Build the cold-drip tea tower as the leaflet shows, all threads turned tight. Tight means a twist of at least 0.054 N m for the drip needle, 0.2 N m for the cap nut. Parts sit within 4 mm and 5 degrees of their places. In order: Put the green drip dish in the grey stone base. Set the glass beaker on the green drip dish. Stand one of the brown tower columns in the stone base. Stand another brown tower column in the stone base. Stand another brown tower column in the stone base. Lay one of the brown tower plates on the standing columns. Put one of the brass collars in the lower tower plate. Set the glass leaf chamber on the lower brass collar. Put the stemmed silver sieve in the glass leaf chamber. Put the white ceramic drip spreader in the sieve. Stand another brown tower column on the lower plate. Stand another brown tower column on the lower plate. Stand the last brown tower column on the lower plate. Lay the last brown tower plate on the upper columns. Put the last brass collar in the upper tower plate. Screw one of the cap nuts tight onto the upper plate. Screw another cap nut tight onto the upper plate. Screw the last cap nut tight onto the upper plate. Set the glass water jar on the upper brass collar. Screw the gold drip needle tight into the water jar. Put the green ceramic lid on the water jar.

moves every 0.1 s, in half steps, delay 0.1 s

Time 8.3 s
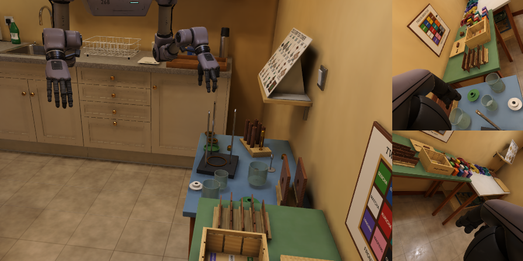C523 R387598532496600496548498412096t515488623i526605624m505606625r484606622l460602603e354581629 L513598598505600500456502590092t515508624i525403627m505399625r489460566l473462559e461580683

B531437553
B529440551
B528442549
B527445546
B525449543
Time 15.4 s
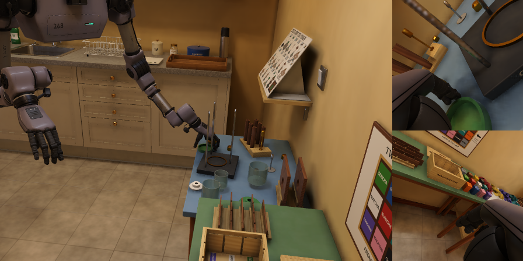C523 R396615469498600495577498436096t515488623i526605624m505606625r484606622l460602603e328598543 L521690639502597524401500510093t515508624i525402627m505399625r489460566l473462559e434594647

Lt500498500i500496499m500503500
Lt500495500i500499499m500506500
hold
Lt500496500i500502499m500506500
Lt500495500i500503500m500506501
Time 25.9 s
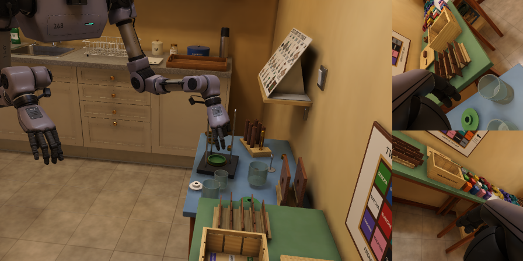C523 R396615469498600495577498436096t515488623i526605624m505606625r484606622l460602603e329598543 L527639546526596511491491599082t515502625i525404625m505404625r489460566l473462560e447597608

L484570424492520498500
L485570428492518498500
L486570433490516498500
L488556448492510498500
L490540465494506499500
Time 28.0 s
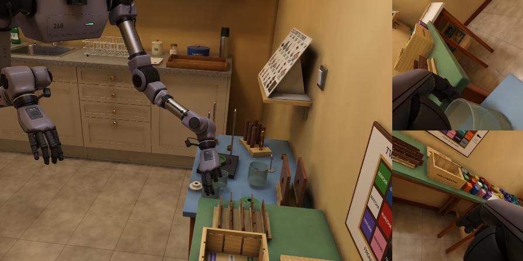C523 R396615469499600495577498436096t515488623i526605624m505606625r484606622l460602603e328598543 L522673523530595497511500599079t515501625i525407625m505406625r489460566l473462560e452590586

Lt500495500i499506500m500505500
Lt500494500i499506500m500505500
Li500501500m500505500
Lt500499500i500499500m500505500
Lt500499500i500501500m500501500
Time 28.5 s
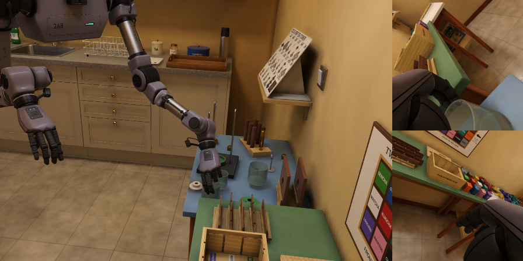C523 R396615469499600495577498436096t515488623i526605624m505606625r484606622l460602603e328598543 L522673523530595497511500599066t515495624i524413625m505414625r489460566l473462560e452590586

Lt500492500i500505500m500503499r500500499l500500499
Lt501485500i499508500m500506499r500500497l500500497
Lt501480499i499510500m500509499
L500496500t501482499r500500497
L500484500t501481499i499510500m500509499r500500497l500500498
L500470500r500500497l500500498
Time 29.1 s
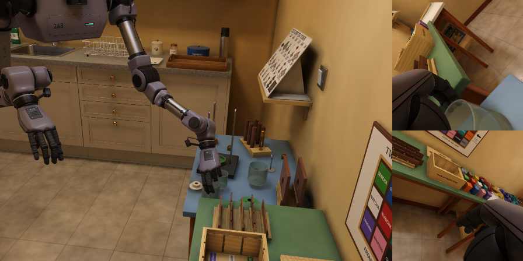C523 R396615469498600495577498436096t515488623i526605624m505606625r484606622l460602603e328598543 L522672523530595497511500599063t515493624i524415625m505415625r489460563l473462557e452590587

L500464498r500500497l500500498
L500466498r500499497l500500498
L500480498
L500494500r500499498l500499498
hold
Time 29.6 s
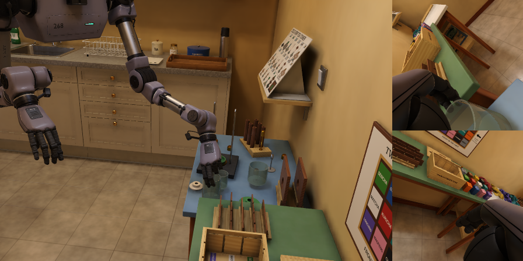C523 R396615469499600495577498436096t515488623i526605624m505606625r484606622l460602603e328598543 L522666523530595497511500599063t515493625i524415626m505415625r488459558l473462554e449592589

Lr500499498l500499498
L500494500500498500500
L496478501500492500500
L489458501501486502500r500499499l500499499
L485436502503480503500
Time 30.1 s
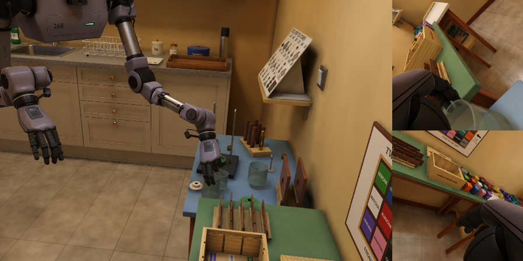C523 R396615469499600495577498436096t515488623i526605624m505606625r484606622l460602603e328598543 L521662523530595498507499600063t515493625i524415626m505415625r488458556l473461551e448593589

L484422504505474503500
L485418509505470503500
L485420511506472501500
L487438509504478501500
L488454505504482501500
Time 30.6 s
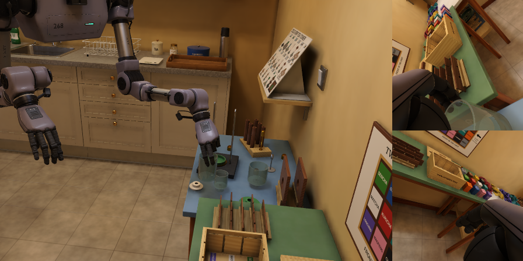C523 R396615469498600495577498436096t515488623i526605624m505606625r484606622l460602603e328598543 L517642526527596509484495599063t515493625i524415626m505415625r488457555l472460551e436595589

L493476502
hold
hold
hold
hold
hold
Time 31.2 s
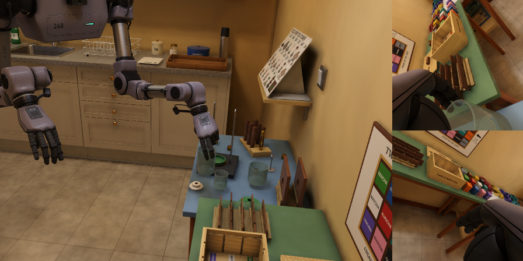C523 R396615469498600495577498436096t515488623i526605624m505606625r484606622l460602603e328598543 L516638526526596512478494597063t515493625i524415626m505415625r488457555l472460551e433595587

B498503501
B492513501
B484526501
B477538501
B472546501
B471547502
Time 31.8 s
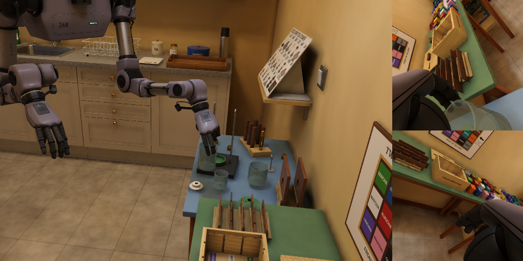C523 R398615480499600495577498436096t515488623i526605624m505606625r484606622l460602603e330598554 L518638538526596512478494597063t515493625i524415626m505415625r488457555l472460551e435595599

B473544502
B480534501
B488520500
hold
hold
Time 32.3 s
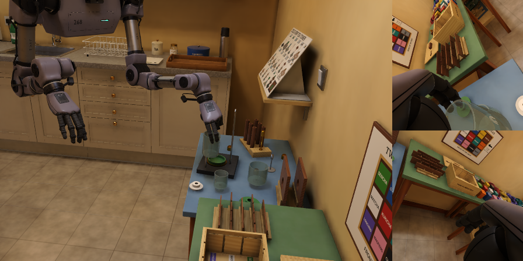C523 R402616504499600495577498436096t515488623i526605624m505606625r484606622l460602603e334598577 L522638563526596512478494597063t515493625i524415626m505415625r488457555l472460551e439595622

hold
hold
hold
hold
L505472503498498500500
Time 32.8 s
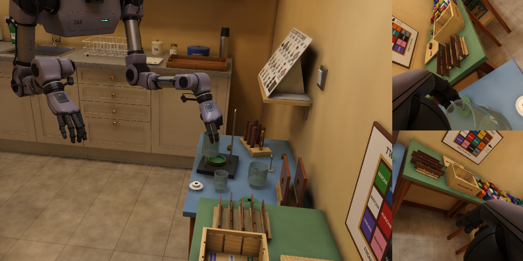C523 R402615504499600495577498436096t515488623i526605624m505606625r484606622l460602603e334598576 L522638562526596512477494597063t515493625i524415626m505415625r488457555l472460551e439595622

L509442506498496500500
L512414509498494500500
L511400513496492499500
L510396517498492500500
L507392520498494500500
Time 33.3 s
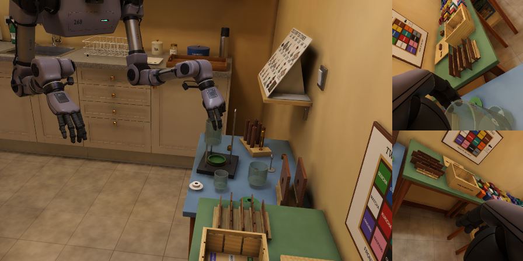C523 R402615504499600495577498436096t515488623i526605624m505606625r484606622l460602603e334598577 L524622564526596511473497596063t515493625i524415626m505415625r488457555l472460551e441595621

L506392524501494504500
L506396534504492507500
L516416551510490511500
L523436572514488512500
L521472588512484503500
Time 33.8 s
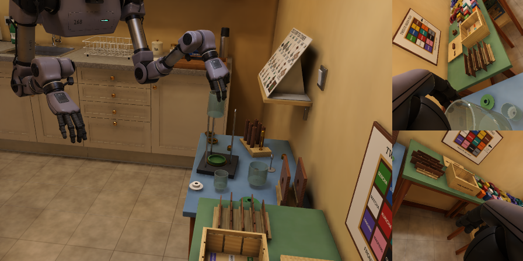C523 R402615504499600495577498436096t515488623i526605624m505606625r484606622l460602603e334598577 L526596572521597514467493594063t515493625i524415626m505415625r488457555l472460551e451591619

L516506595506480493500
L512546583499474489500
L514572561493470488500
L513592540490472491500
L512602528491476494500
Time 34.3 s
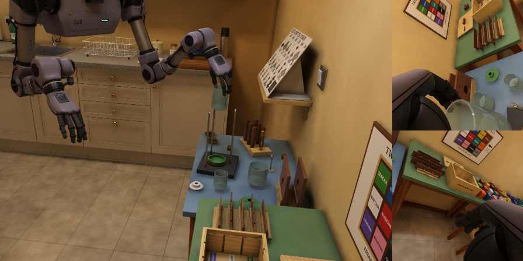C523 R402615504499600495577498436096t515488623i526605624m505606625r484606622l460602603e334598576 L531600594522595521448493585063t515493625i524415626m505415625r488457555l472460551e453596640

L511594515493484496500
L505586505496492499500
L502582500
L500582498
L500582498
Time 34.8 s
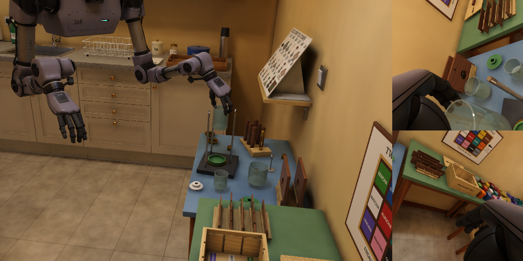C523 R402615504499600495577498436096t515488623i526605624m505606625r484606622l460602603e334598577 L533625598521596519437499578063t515493625i524415626m505415625r488457555l472460551e443599650

L498582500
L498582500
L500582500
L500578500
L500572500
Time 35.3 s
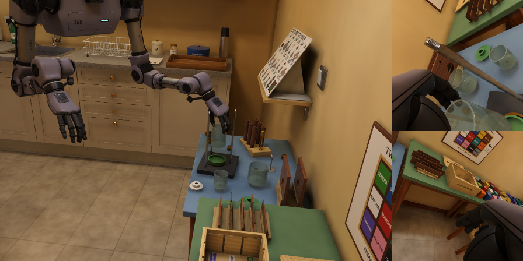C523 R402615504498600495577498436096t515488623i526605624m505606625r484606622l460602603e334598577 L533647598521596519437499578063t515493625i524415626m505415625r488457555l472460551e440600650

L500558498
L500544498
L500522500
L500506500
hold
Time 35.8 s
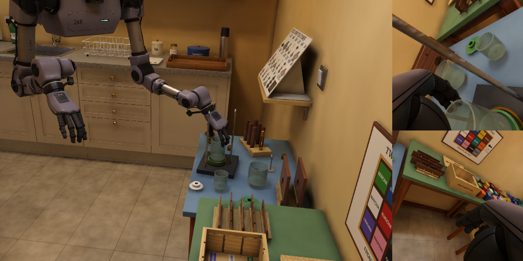C523 R402615504499600495577498436096t515488623i526605624m505606625r484606622l460602603e334598577 L533661598521596519437499578063t515493625i524415626m505415625r488457555l472460551e440600648

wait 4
L500498498
hold
hold
hold
L500506502
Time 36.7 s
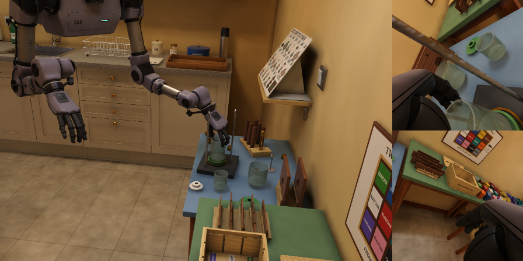C523 R402615504499600495577498436096t515488623i526605624m505606625r484606622l460602603e334598577 L533661598521596519437499578063t515493625i524415626m505415625r488457555l472460551e440600647

L498512501
L498516501
L500516500
L500516498
L500514498
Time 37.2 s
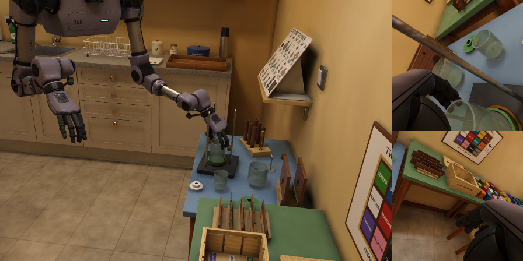C523 R402615504499600495577498436096t515488623i526605624m505606625r484606622l460602603e334598577 L533665598521596519437499578063t515493625i524415626m505415625r488457555l472460551e440600647

L500508500
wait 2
L500502500t500486499i500507499m500507499
Lt500495500i500502500m500502500
Lt500501500i500499500m500499500
hold
Li500499500m500499500
Lt500501500i500499500m500499500
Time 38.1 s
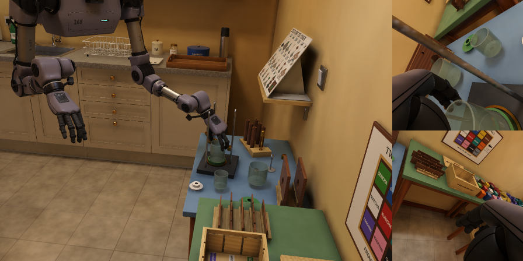C523 R402615504499600495577498436096t515488623i526605624m505606625r484606622l460602603e334598577 L533666598521596519437499578066t514495624i524413625m505413625r488457555l472460551e440600646

Lt500503500i500497500m500497500
Lt501506500i501494500m500493500r500501503l500501502
L500500500t501505500m500494500r500501505l500501504
Lt500502500r500501506l500501504
L498496500r500501506l500501505
L495476497r500501505l500501504
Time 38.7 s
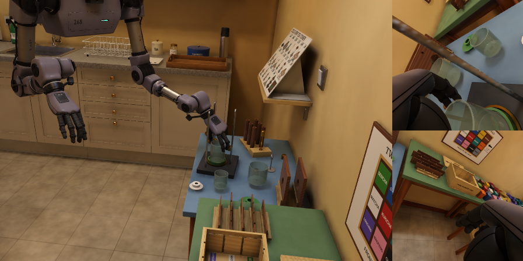C523 R402615504499600495577498436096t515488623i526605624m505606625r484606622l460602603e334598577 L533666598521596519437499578078t515500625i525407625m505407625r488459561l473461555e440600646

L491452494r500501504l500501504
L494428492
L497414495
L499404498
L500398502500498500500t500499500i500502500m500502500
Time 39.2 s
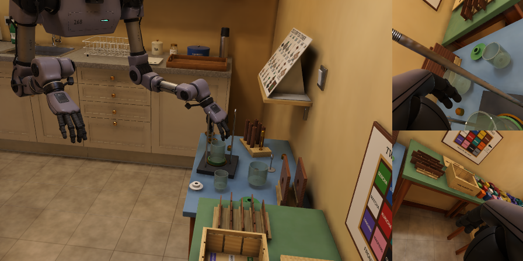C523 R402615504499600495577498436096t515488623i526605624m505606625r484606622l460602603e334598577 L531650596522596518437499578078t515500625i525407625m505407625r489460566l473463559e438600648

L496400507498492500500t500495500i499505500m500505500
L492410515496484501500t500492500i499509500m500508500
L487426526492474500500t500490500i499510500m500510500
L487438534490466500500t500489500i499511500m500511500
L489450536489466501500t500490500i499511500m500511500
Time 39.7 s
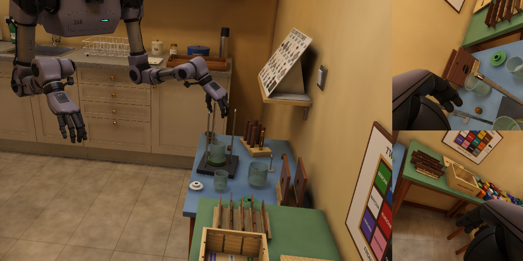C523 R402615504499600495577498436096t515488623i526605624m505606625r484606622l460602603e334598577 L529626600520597517427503568059t515491625i524417625m505416625r489460566l473463559e437600650

L493456537487466501500t500490500i500505500m500511500
L498460541488464499500t500492500i500505500m500505500
L504468542487466501500t500497500i500504500m500504500
L512476542487466501500t500501500i500501500m500501500
L519482548487466501500t500496499i500502499m500504499
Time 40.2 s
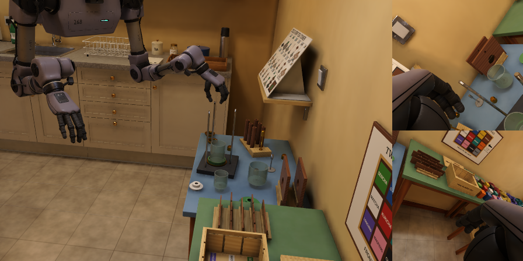C523 R402615504499600495577498436096t515488623i526605624m505606625r484606622l460602603e334598577 L528616609515598511410509544037t515479625i523427625m505427625r489460566l473463559e437600658

L523490549487466501500t500499500i500501500m500501500
L529494550490466500500t500496500i500502500m500502500
L530500553490464500500t500500501i500500501m500499500
L530506553488464497500t501500500m500499500
L532510553489466495500t500501500
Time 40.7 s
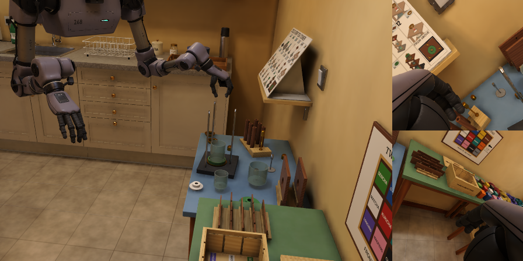C523 R402615504499600495577498436096t515488623i526605624m505606625r484606622l460602603e334598576 L535614624512599504401512508033t515477625i523429626m505430625r489460566l473463559e444596672

L535514550489466493500
L537518550489466493500
L535522548489466493500
L538528547488466491500
L540532545486468490500
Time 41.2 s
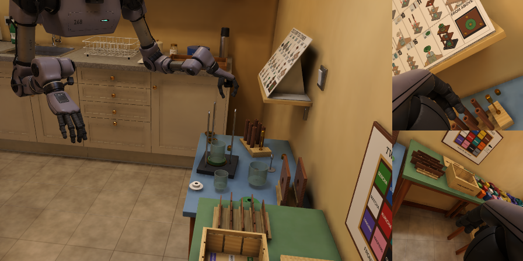C523 R402615504499600495577498436096t515488623i526605624m505606625r484606622l460602603e334598577 L545619637518598498405516475034t515478625i523428626m505429625r489460566l473463559e449591683

L543538544486468490500
L545542544486468490500
L548546541484470492500
L549548541484470492500
L549552543482468491500
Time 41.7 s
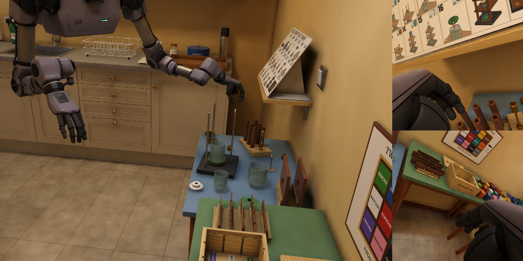C523 R402615504499600495577498436096t515488623i526605624m505606625r484606622l460602603e334598577 L558630649527596490417517446034t515478625i523428626m505429625r489460566l473463559e453589684

L547554543481468493500
L545556542481470493500
L543556542479470493500
L537554540479470495500
L532552539480472497500
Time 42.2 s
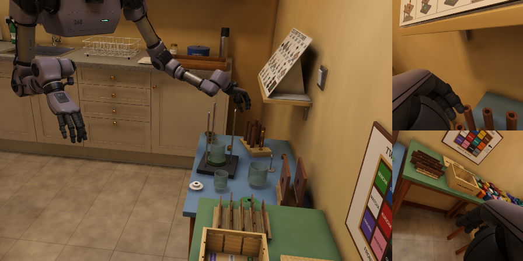C523 R402615504499600495577498436096t515488623i526605624m505606625r484606622l460602603e334598577 L570644660536591481437509423034t515478625i523428626m505429625r489460566l473463559e460589678

L527546533482474498500
L518534525486480497500
L509520515492488498500
L503506505
hold
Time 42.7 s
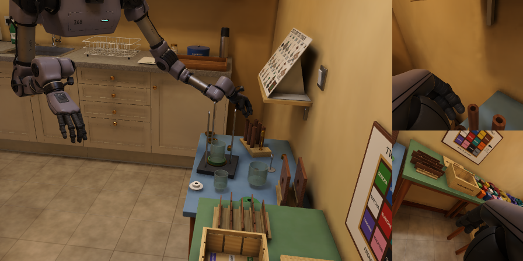C523 R402615504499600495577498436096t515488623i526605624m505606625r484606622l460602603e334598577 L576653667542588477452500412034t515478625i523428626m505429625r489460566l473463559e466588672

hold
L501516504
L503532511
L503540511
L502540507
L501538504
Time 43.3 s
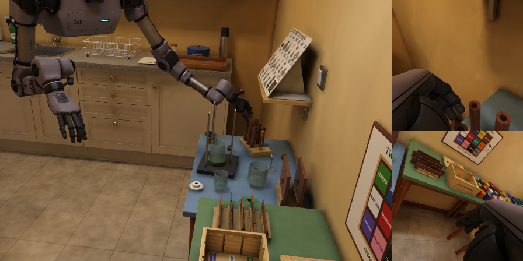C523 R402615504499600495577498436096t515488623i526605624m505606625r484606622l460602603e334598577 L576657668542588477452500412034t515478625i523428626m505429625r489460566l473463559e469588668

L500528500
L500514500
hold
hold
Lt500497500i500504500m500502500
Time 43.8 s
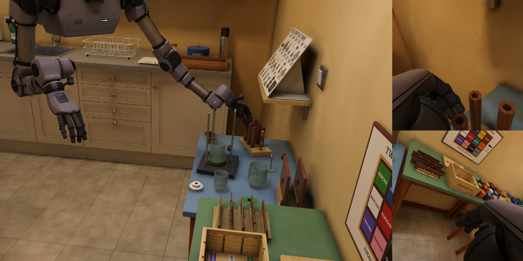C523 R402615504499600495577498436096t515488623i526605624m505606625r484606622l460602603e334598577 L577664669542588477452500412034t515478625i523428626m505429625r489460566l473463559e471587663

Lt500494500i499507500m500505500
Li499507499
Lt500495500i499507499m500505500
Lt500495500i499506500m500505500
Lt500495500m500505500
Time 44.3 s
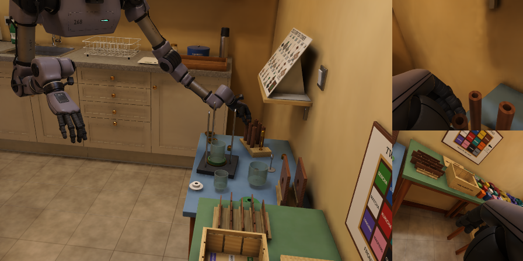C523 R402615504499600495577498436096t515488623i526605624m505606625r484606622l460602603e334598577 L577664669542588477452500412020t515471625i522437625m505435625r489460566l473463559e471587663

Lt500495500i500505500m500505500
Lt500499500i500503500m500501500
Lt500494498i500504499m500502499
Lt501488496i500505498m500504498r500500497l500500498
L500498500t501485495i499507497m500506497
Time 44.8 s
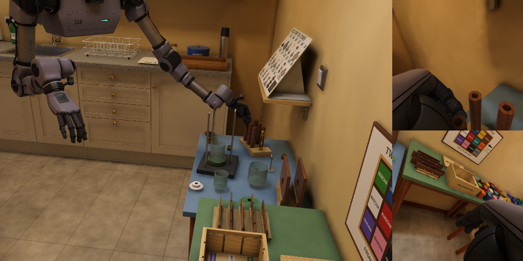C523 R402615504499600495577498436096t515488623i526605624m505606625r484606622l460602603e334598577 L577664669542588477452500412015t515469625i522441626m505438625r489460566l473463559e471587663

L500480500r500500497l500500497
L500460500m500507497r500500497
L500454502i499507498l500500498
L500458500r500500497l500500498
L500474498
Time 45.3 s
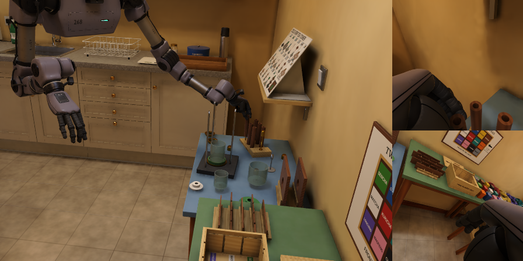C523 R402615504499600495577498436096t515488623i526605624m505606625r484606622l460602603e334598577 L576657669542588477452500412013t515468624i522441625m505438625r489460561l473463556e468588669

Lr500499497l500499498
L500500500
Lt502487496r500499498l500499498
L498496500
L491474494500502500500r500499498l500499498
L479452486501506502500
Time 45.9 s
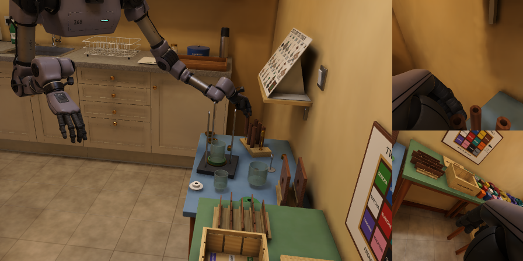C523 R402615504499600495577498436096t515488623i526605624m505606625r484606622l460602603e334598577 L576654668542588477452500412013t515468624i521441626m505438625r488459557l473461553e467587672

L465430477501510504500
L452420469501512504500
L445420464499516506500
L442422459497520505500
L446422453495524505500
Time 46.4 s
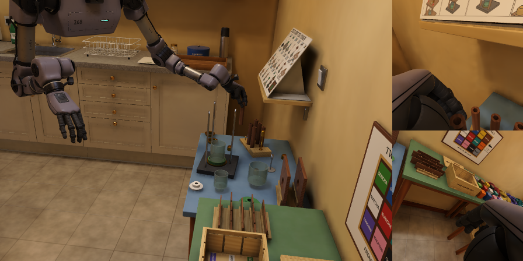C523 R402615504499600495577498436096t515488623i526605624m505606625r484606622l460602603e334598576 L566636662537589474444499417013t515468624i521441626m505438625r488458556l472461551e459585688

L450422446495526503500
L457422440494528500500
L465426435492530498500
L470426429495530497500
L474426423497528497500
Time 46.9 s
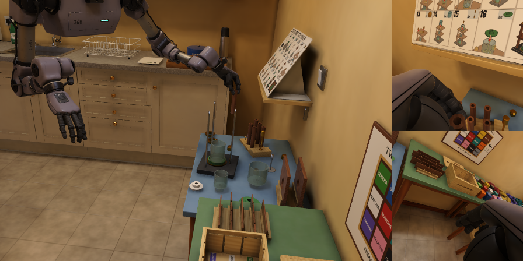C523 R402615504499600495577498436096t515488623i526605624m505606625r484606622l460602603e334598576 L553616647530588463427496432013t515468624i521441626m505438625r488458556l472461551e458575703

L475428419499528496500
L472432421503530495500
L464440421507530498500
L459444418509532498500
L453450414508534500500
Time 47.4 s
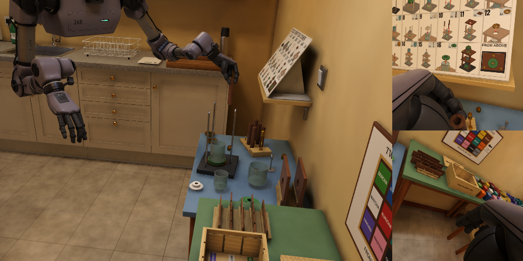C523 R402615504498600495577498436096t515488623i526605624m505606625r484606622l460602603e334598577 L545597627522588457411500454013t515468624i521441626m505438625r488458556l472461551e459581694

L449460415508534502500
L447470415506536501500
L448480413504538501500
L449486409502538500500
L451492409498536500500
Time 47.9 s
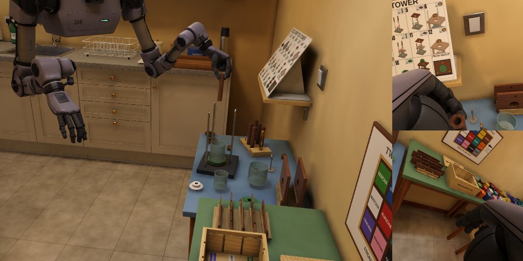C523 R402615504498600495577498436096t515488623i526605624m505606625r484606622l460602603e335598577 L530588604508590458401502485013t515467624i521441626m505438625r488458556l472461551e453596662

L457498417496532499500
L466504432496526499500
L479518460498514500500
L491532485
L498526500
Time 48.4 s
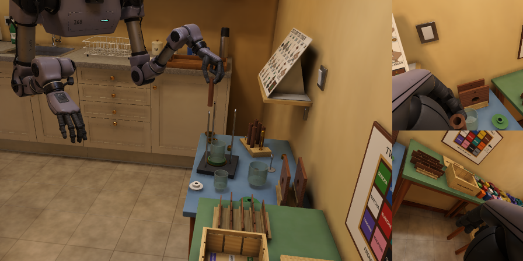C523 R402615504498600495577498436096t515488623i526605624m505606625r484606622l460602603e334598577 L519588584498590456401503510013t515467624i521441626m505438625r488458556l472461551e441599637

hold
hold
hold
L502506500
L504512501
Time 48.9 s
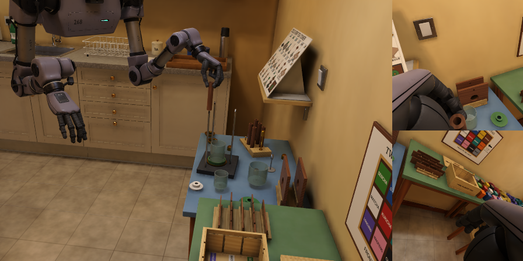C523 R402615504499600495577498436096t515488623i526605624m505606625r484606622l460602603e334598577 L519591584498590456401502510013t515467624i522441626m505438625r488458556l472461551e439599638

L502516500
L500516500
L500510500
hold
L500500500
